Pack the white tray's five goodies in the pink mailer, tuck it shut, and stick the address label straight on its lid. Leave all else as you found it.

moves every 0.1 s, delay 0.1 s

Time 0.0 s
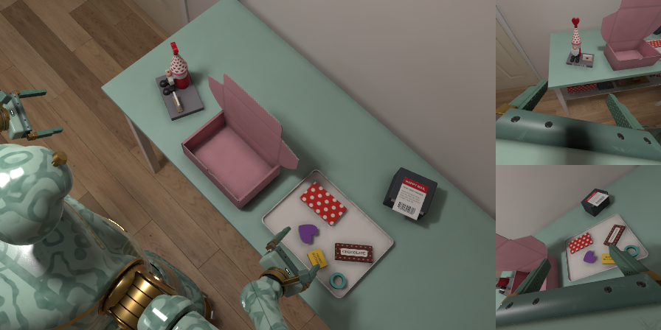C568 R537801318551554567563530428110e521718234 L367797413570553547544520412110e306787320

hold
R500499500
R502498502500499498500
R505495505500497494500
R509492507500495490500
R512488509500494486500
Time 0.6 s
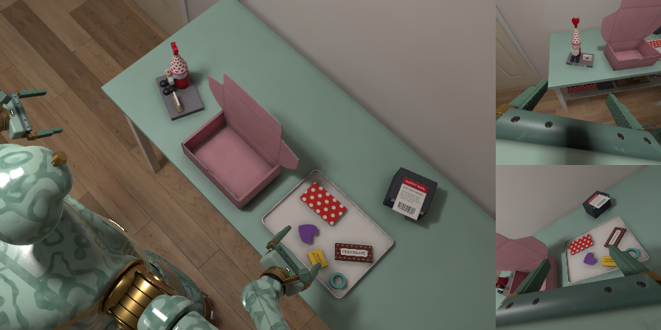C568 R538799320552551569566527430110e521719234 L367797413570553547544520412110e306787320

R514484512500492481500
R516480515499491477500
R517475517499491473500
R518471518499490469500
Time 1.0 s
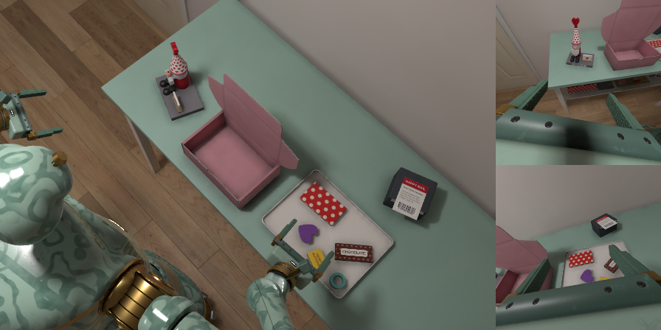C568 R544793325556537574578508438110e521721234 L367797413570553547544520412110e306787320

R517468519498491465500
R516464519498492461500
R514459519498493457500
R511456518498495454500
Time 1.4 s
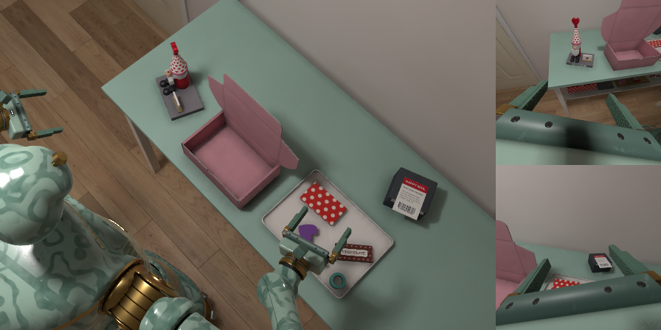C568 R552777334557504582575457450110e522728234 L367797413570553547544520412110e306787320

R506455517498497451500
R501454516498500447500
R497455514499503445500
R491457511500505444500
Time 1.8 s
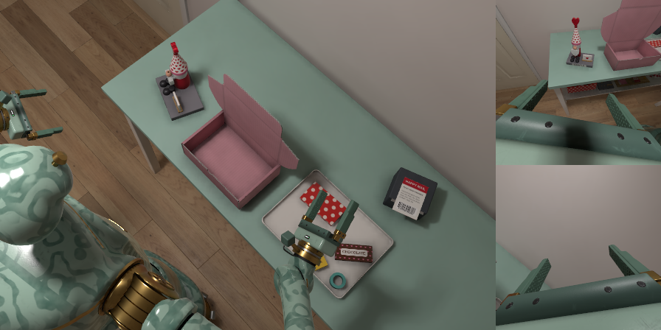C568 R554757341543467584525415453110e523736236 L367797413570553547544520412110e306787320

R485459510502508441500e504516511
R481464508504511440500
R477470508506514439500
R473479507508516439500
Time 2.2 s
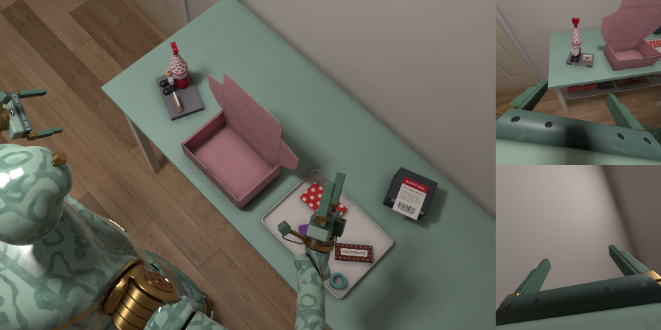C568 R548740345510437577444432453110e525743241 L367797413570553547544520412110e307787320

R471485507511517439500e504516517
R471494507513518441500e505513519
R472502509516518441500e504514520
R474510510517517442500e504512521
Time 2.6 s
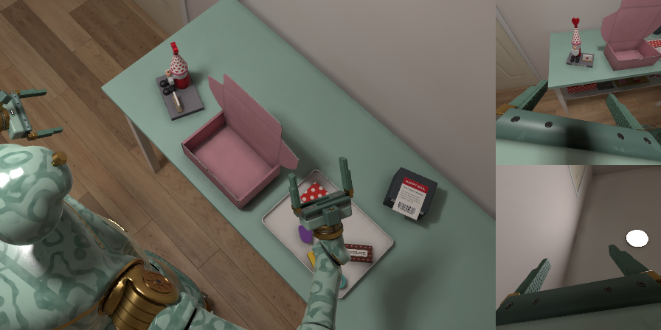C568 R537735348473432568406504467110e526748247 L367797413570553547544520412110e307787320

R478517511518515444500e504510522
R481522512520513445500e504509523
R486527513520511447500e504507523
R491530515521509449500e503505524
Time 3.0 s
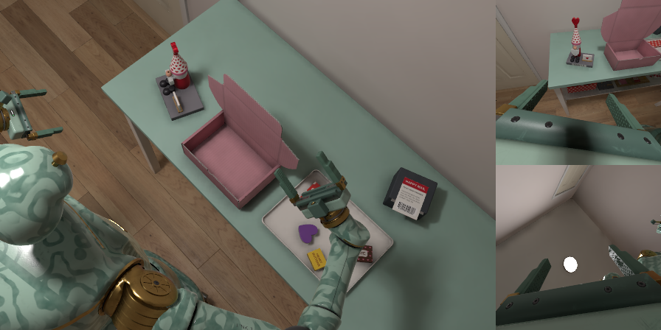C568 R527743353434455560447585505110e528754259 L367797413570553547544520412110e306787320

R496533515521506451500
R501534515519504453500
R505533514518502456500
R509532513516499458500e501500522
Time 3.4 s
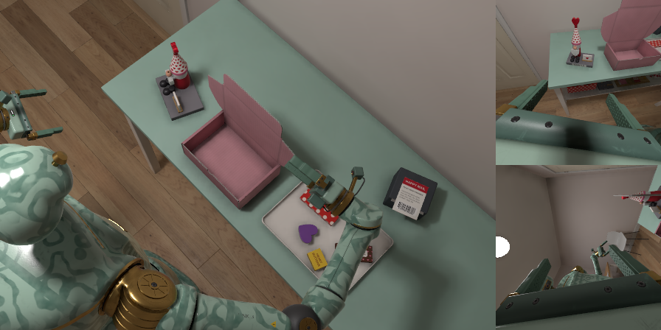C568 R526757360419491558517591538110e529755270 L367797413570553547544520412110e306787320

R512531512514496461500e500499523
R514530511513495463500e501498523
R515527509511493466500e500497521
R516523507509492469500e500497520
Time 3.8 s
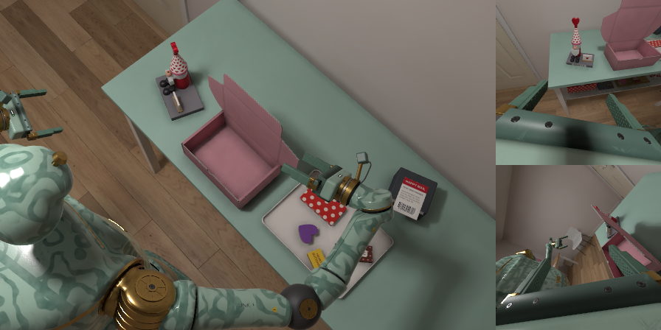C568 R532771365420524556558557558110e529755280 L367797413570553547544520412110e307787320

R516520505507492473500e500496518
R516518504506492475500e500495516
R515516503505491477500e499495515
R514513502503492481500e499495514
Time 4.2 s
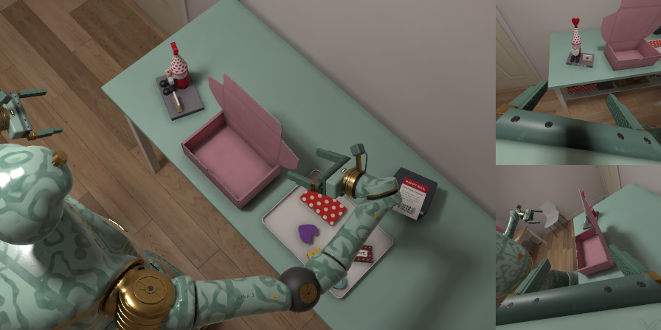C568 R539779367429549550567524571110e529753288 L367797413570553547544520412110e306787320

R513510501502492484500e498495512
R511508500502493486500e500496511
R509506500501494488500e499497508
R507505500501495491500e499497507
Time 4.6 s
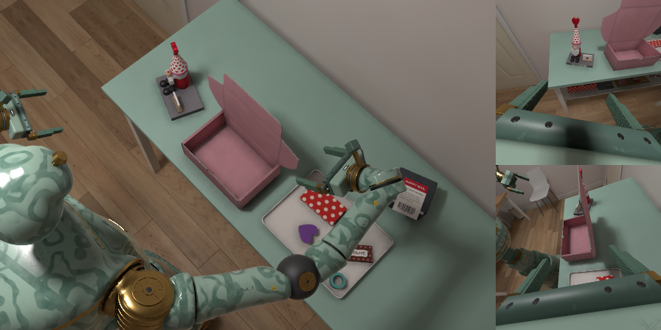C568 R545784368437563545562506579110e528751292 L367797413570553547544520412110e307787320

R506504500500496494500e499497506
R504502499500497496500e500498504
hold
R500500500500500499500
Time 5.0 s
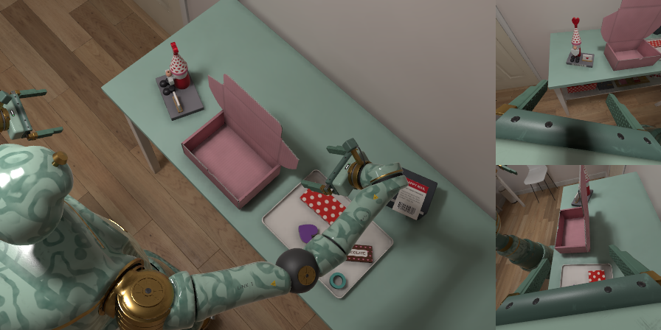C568 R547785368440568542557500582110e528750294 L367797413570553547544520412110e306787320

hold
hold
hold
L500499501
L501498503502500501500
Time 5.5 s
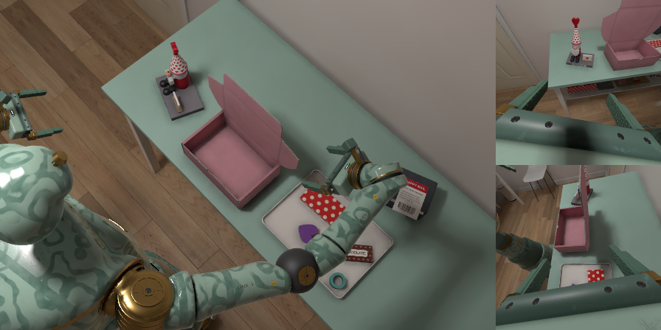C568 R547785368440568542557500582110e528750294 L367797413570553547544520412110e306787321

L502498508506501502500e501502505
L504496514509501503500e501503508
L505494519513502505500e501505513
L506491523517502507500e502506516
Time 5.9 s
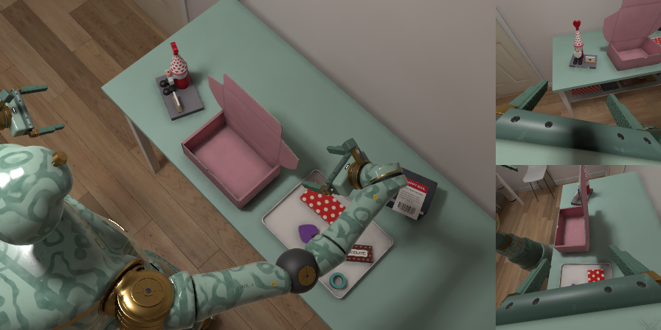C568 R547785368440568542558500582110e528750294 L368796418569551552541531414110e307789324

R500499500 L508487528520502509500e503507520
L511483532524502510500e504507523
L512478535528503512500e504507526
L514471536531503514500e505507529
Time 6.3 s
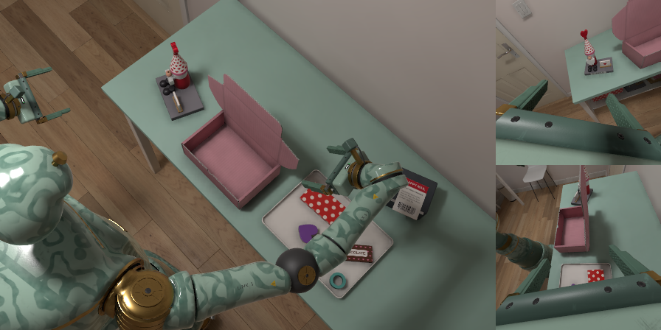C568 R547785368440568542558500582110e528750294 L372790430564541565532562429110e308792335

L516463536535503515500e505506532
L519456535540503518500e506505535
L521449532543502520500e507502537
L524441526546501521500e507499538
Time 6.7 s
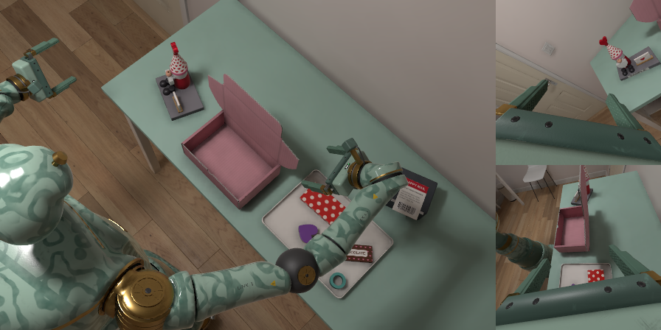C568 R547785368440568542558500582110e528750294 L380773446560517578508596473110e310793350

L527436517549501522500e507497539
L530431508553500524500e507494540
L532429498556499526500
L535431487558498527500
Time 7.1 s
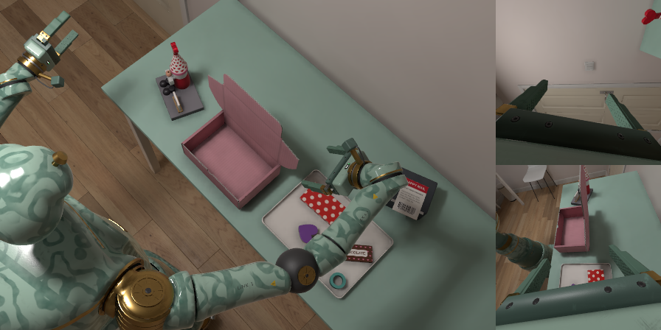C568 R547785368440568542558500582110e528750294 L392744452561478576474585546110e313790368

L537438475559496526500
L539446466562495526500
L540456459564495526500
L539470455564495526500
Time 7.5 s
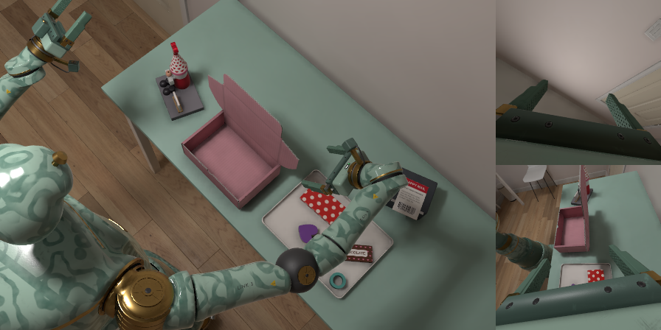C568 R547785368440568542558500582110e528750294 L408719441573448544449502586110e315783384

L537485455563495526500e500472530
L533500460562495525500e500473526
L529514467561495525500e499472523
L524523476560496525500e496471520
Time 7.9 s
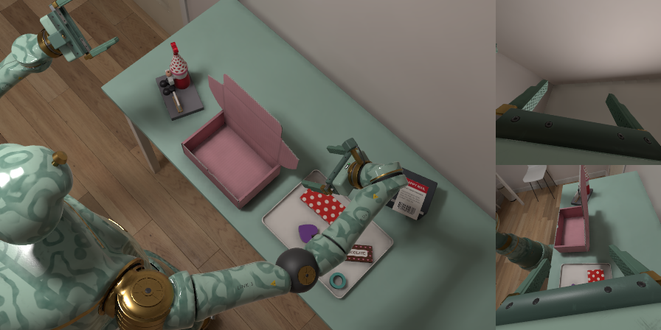C568 R547785368440568542558500582110e528750294 L424715423590457504460418540110e315771396

L517531486558496525500e496470517
L509536497554497524500e495471513
L502537507550498524500e494472511
L496536516545498524500e494474509
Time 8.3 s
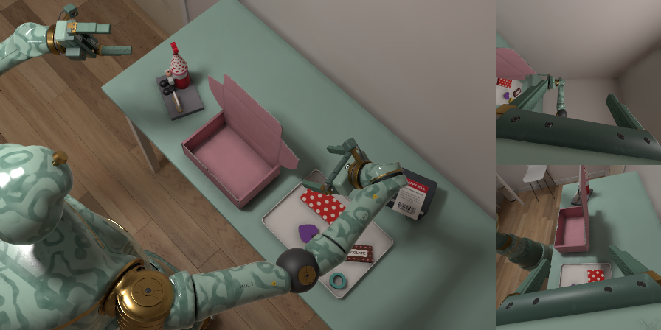C568 R547785368440568542558500582110e528750294 L430729419599498489494409459110e313758402

L490533524541497523500e494476506
L485527527537497522500e494478504
L481523529532498521500e494480502
L479519530528498520500e494483501
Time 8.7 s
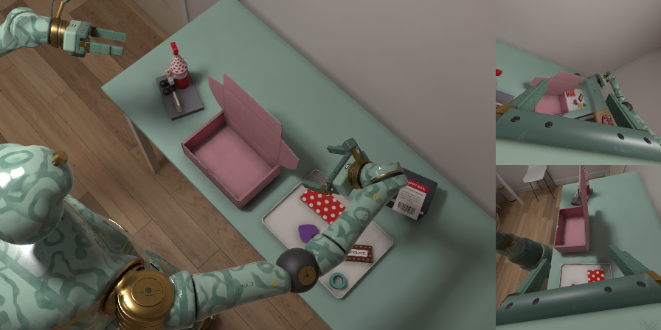C568 R547785368440568542558500582110e528750294 L426743430594535503521452415110e311749404

L479514528523497518500e496486501
L480511524519497515500
L483507520515498512500
L486504515511498510500
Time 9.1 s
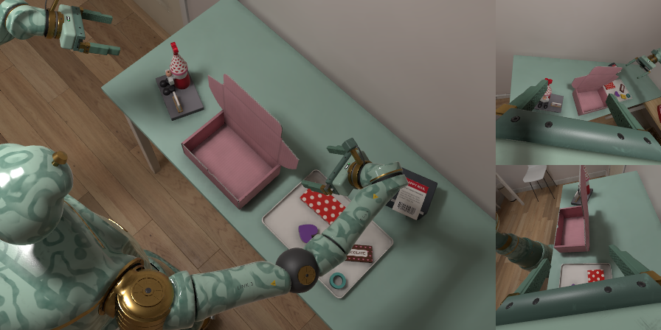C568 R547785368440568542558500582110e528750294 L417749441582553521532489406110e308744404

L490502510507499507500
L494501506504499504500
hold
hold
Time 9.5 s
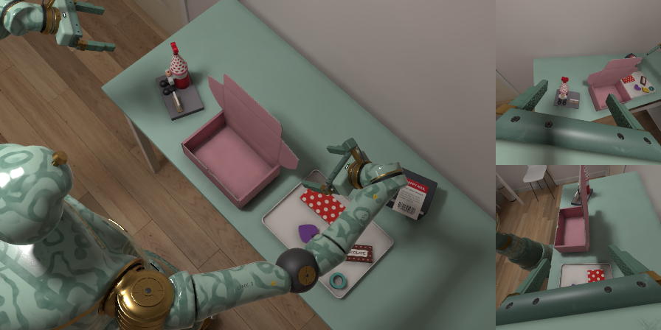C568 R547785368440568542558500582110e528750294 L413750446577558528534501406110e308742404

L500499499
hold
hold
L500499499
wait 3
B500498494
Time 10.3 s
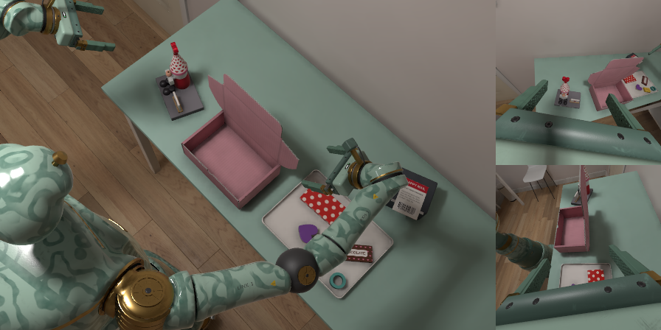C568 R547785368440568542558500582110e528750294 L413750445577558528534501406110e308742404

B499493479
B498488463
B497486456
B498488462
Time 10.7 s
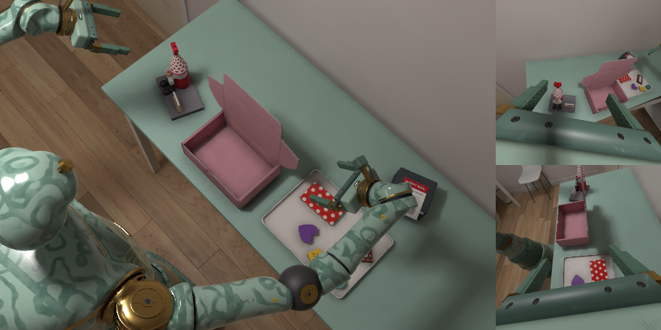C568 R554785354444568546564500577110e530750285 L427750442579557522527501404110e316742407

B499493479
L496500502
hold
hold
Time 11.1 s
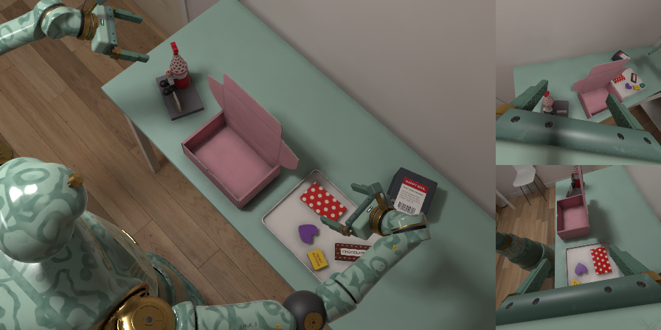C568 R558785344446568549568500574110e531750273 L436750438580558518522501402110e326742410

hold
hold
R500501500 L500502500
R499506501e502504498 L499507501e500507501
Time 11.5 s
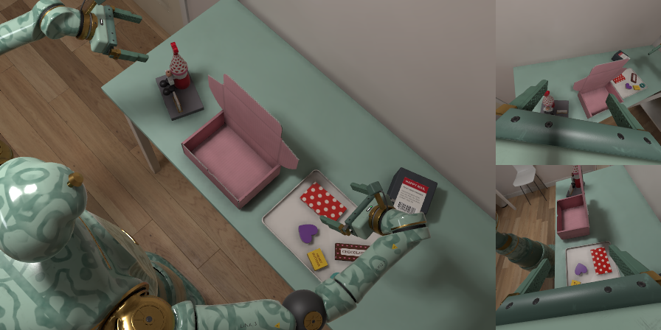C568 R559786344446568549568500574110e531750273 L436750438580558518521501402110e326742410

R499512500e503509496 L499512500e500513501
R501517499e503515496 L500516500e500518501
R501520500e503518497 L501520500e500519501
R500525500e503520497 L500525500e499520501
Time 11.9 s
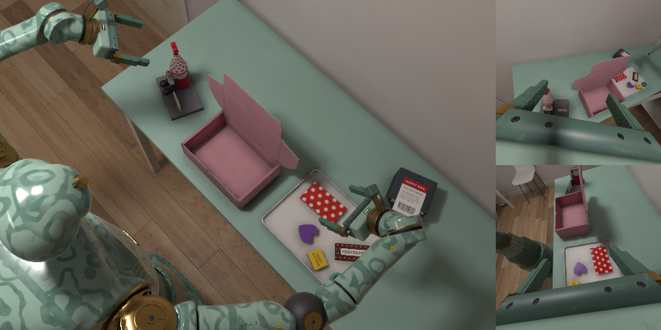C568 R559793344446568549568500574110e532756272 L436758438580558518521501402110e326750410

R500522500e504519496 L499523500e499519501
R500521500e504521496 L500522500e500520502
R500521500e504522496 L500520500e500520502
R500521500e504522496 L500520500e500519502
